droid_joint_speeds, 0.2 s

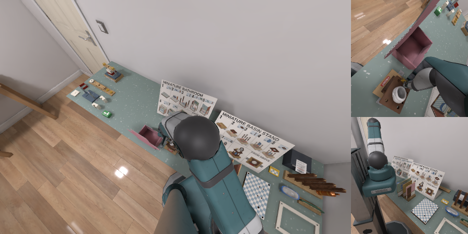R joints -93 47 109 14 -25, 39 456 108, 27 -39 -88, -37 80 -47, 0, tips 15 43 125, 17 52 126, 7 45 63. Torso joints 788. Base. Head 61 62. Camera -29 229 900, 22 40 -89, 87 -49 0

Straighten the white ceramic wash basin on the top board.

[0.00, -0.02, 0.03, -0.01, 0.00, 1.00, -0.003, -0.019, 0.014, -0.006, 0.015, 0.011, 0.000, 0.002, -0.006, 0.000, 0.000, 0.000, 0.00, 0.00, 0.00]
